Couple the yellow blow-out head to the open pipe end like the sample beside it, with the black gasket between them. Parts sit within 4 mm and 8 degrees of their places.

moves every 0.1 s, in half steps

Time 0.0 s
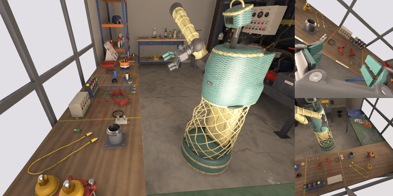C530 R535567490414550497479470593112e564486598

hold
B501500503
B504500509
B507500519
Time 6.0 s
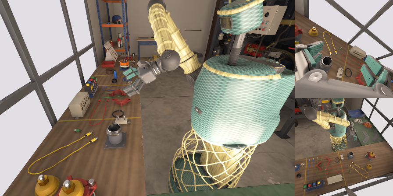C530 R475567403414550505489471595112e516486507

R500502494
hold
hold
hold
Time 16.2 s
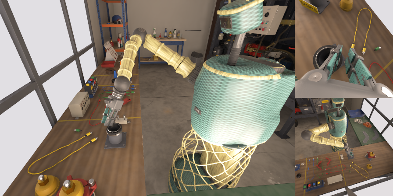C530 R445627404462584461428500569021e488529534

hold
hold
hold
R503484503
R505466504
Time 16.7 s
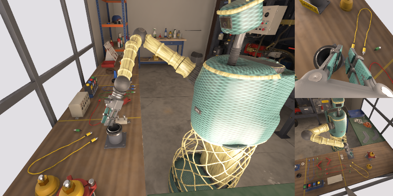C530 R445626404463584461428500569021e489529535

R501456496
R490456481500498500538
R467462453499494502500
R448472429499490502500
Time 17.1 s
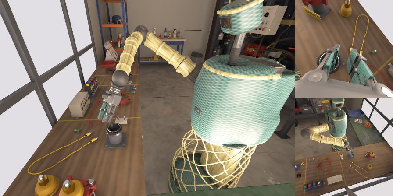C530 R442616400463584460427500568044e490525532

R437482414497486500500
R434488409496484502500
R432494410496482505500
R432498410496482505500
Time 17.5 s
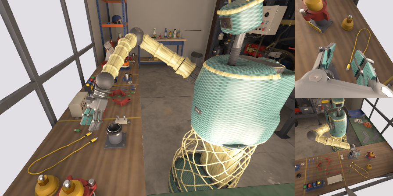C530 R428614381467583454419500559059e481529516

R432502410496482502500
R432506410496480502500
R432510410496482505500
R434512411496482505500
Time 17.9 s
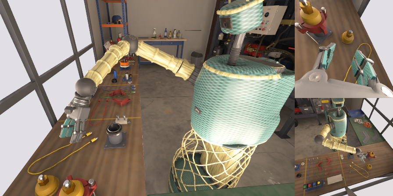C530 R413615362473582449412501547059e472539500

R435514410495482503500
R435520413495484503500
R440528419497490503500
R451530429497494503500
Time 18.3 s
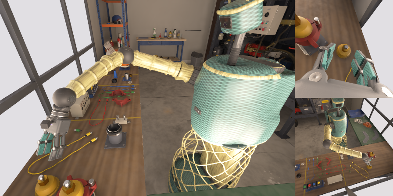C530 R400619344479580444407501536059e466554481

R468526449
R481522473
R492510491
hold
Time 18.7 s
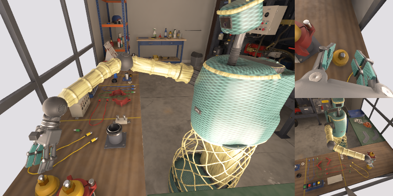C530 R395624336479580443406500535059e465560473

hold
hold
R495518496
R494534492502498501500
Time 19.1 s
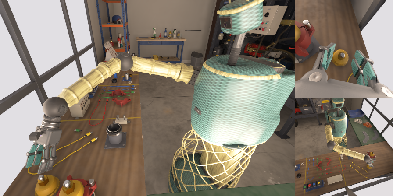C530 R395625336478579443406500535059e464561472

R492552485
R492556482500498500500
R494554482
R496542486
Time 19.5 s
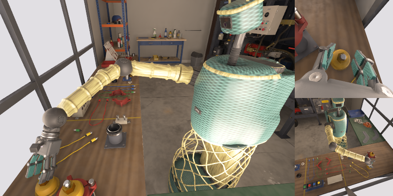C530 R393636332480580443406500534059e463569468

R497528492
R500516494
hold
hold
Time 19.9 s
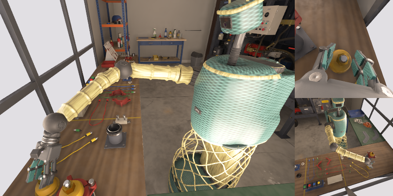C530 R392641331479580443406500534059e463571466

R500498500500500500460
R500500500
hold
hold
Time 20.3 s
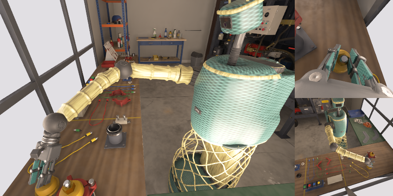C530 R392640331480580443406500534031e463571466

hold
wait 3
R500484500
R505468504
R520446520
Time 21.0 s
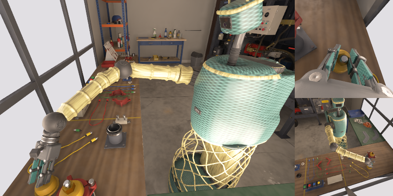C530 R392639331480580443406500534031e463570467

R538432538
R553428558499502502500
R562434569500504500500
R565444575
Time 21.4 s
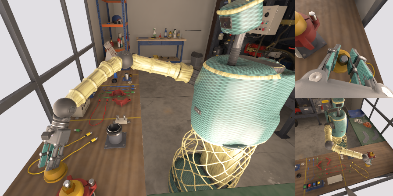C530 R402626342478579444407500536031e465556482

R568448574500502500500
R569454576500504500500
R571454577500504500500e532438583
R573458578500504500500
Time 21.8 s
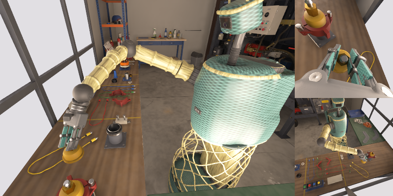C530 R417617358476579444408499538031e471543500

R573460578
R571464580501504498500
R571464580501504498500
R574468580500504500500
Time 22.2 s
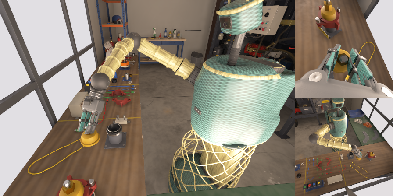C530 R432610375475580445409500541031e479534519

R574470580
R573478581500502500500
R570484578501502498500
R560498565
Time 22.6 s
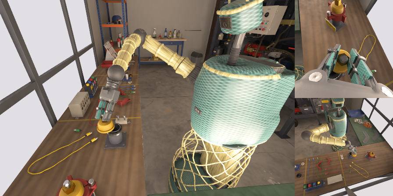C530 R448606392473579445410499543031e489531537

R546512548500502500500
R525520527
R508520509
R502510501
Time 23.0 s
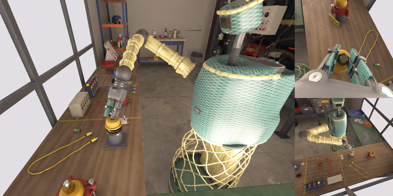C530 R454610399473579446410499544031e492532544

hold
hold
hold
hold
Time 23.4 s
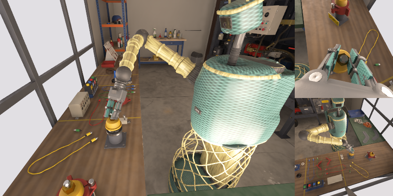C530 R454611399473579446410499544031e492532543

hold
R501494498
hold
hold
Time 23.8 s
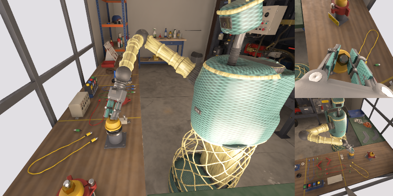C530 R454611398473580446410499544031e492532543

hold
R504496501
R504498501
R503500500
R503502500503498500500
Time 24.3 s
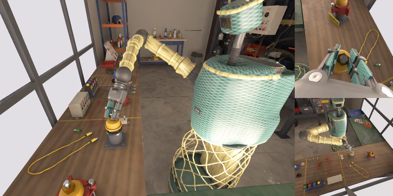C530 R454612399473579446410499544031e492532543

R503504500
R503504500
R504506501
R503506500
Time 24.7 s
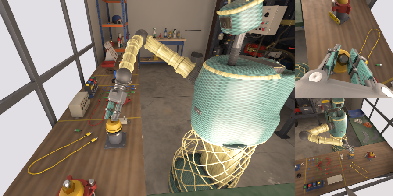C530 R454614398474580446410499543031e491533542

R502506501
R502506501
R502504501
R502500501
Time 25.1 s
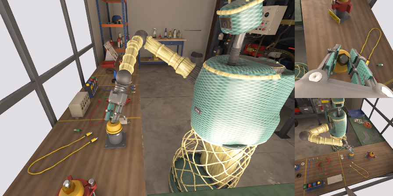C530 R454616398474580446410499543031e490534542

hold
hold
R501502498502500501518
hold
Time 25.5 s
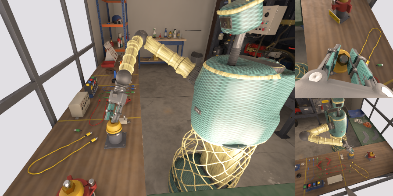C530 R454616399474580446410499543034e490534542

hold
hold
hold
hold
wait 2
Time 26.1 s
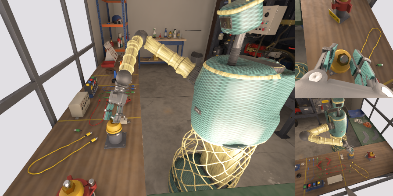C530 R454616398473580446410499543049e490533542

R503484503
R503466508
R507450514
R507446519
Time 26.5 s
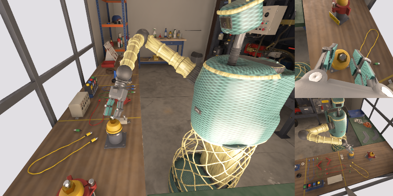C530 R455609401473580446410499543049e493532545

R501458538
R496474563500500500495
R491490587500498500500
R489498602501496498500
